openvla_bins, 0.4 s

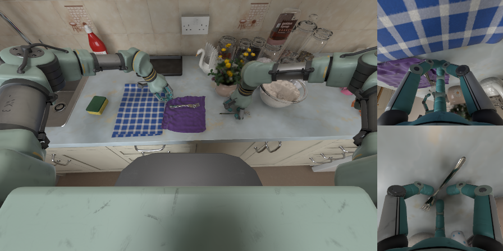R 230 -66 694, 0 50 87, -9 -86 50, 28, tips 0 -22 132, 19 11 133, -19 11 133. L -103 -148 721, 37 40 84, -36 -77 53, 0, tips 0 5 148, 7 -4 147, -6 -2 148. Base. Head 0 60. Camera 1486, 0 -50 -87

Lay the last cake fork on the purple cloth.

128 130 132 128 128 128 51 128 128 128 128 128 128 128 128 128 128 128 128 128 128 128 101 128 128 128 128 128 128 128 128 128 128 128 128 128 128
